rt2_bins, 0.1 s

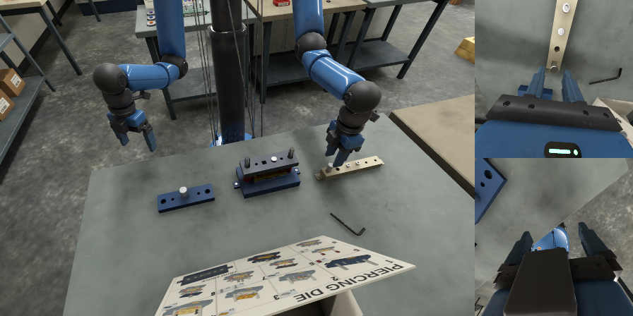R 428 -416 117, 6 -4 -100, -50 -87 0, 94. L 628 176 94, 1 0 -100, 100 2 1, 36. Base. Camera 996 -209 645, -62 13 -77, 24 97 -3

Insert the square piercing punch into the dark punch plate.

0 128 128 128 128 128 128 0 128 128 125 128 128 129 158 128 128 128
